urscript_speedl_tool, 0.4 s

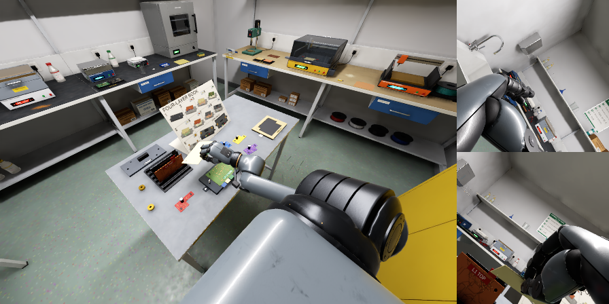R -107 485 428, -72 59 37, -55 -80 22, 0, tips 16 32 124, 23 43 115, 6 44 116, -13 38 59. L -546 213 -264, -20 -15 97, 98 -1 20, 96, tips 17 13 122, 29 -106 123, 6 -107 125, -18 -107 121. Base. Head -44 47. Camera 664, 0 73 68, 100 0 0

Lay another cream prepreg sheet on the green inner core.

speedl(in_tool([-0.034, -0.255, -0.045, -0.79, -0.36, 0.28]), a=5) # right
rq_move(255) # right
set_thumb([0.000, 0.000, 0.000]) # right
set_index([0.000, 0.000, 0.000]) # right
set_middle([0.000, 0.000, 0.000]) # right
set_ring([0.000, 0.000, 0.000]) # right
speedl(in_tool([0.000, 0.000, 0.000, 0.00, 0.00, 0.00]), a=5) # left
rq_move(0) # left
set_thumb([0.000, 0.000, 0.000]) # left
set_index([0.000, 0.000, 0.000]) # left
set_middle([0.000, 0.000, 0.000]) # left
set_ring([0.000, 0.000, 0.000]) # left
set_base([0.000, 0.000, 0.000])
set_head([0.00, 0.00])
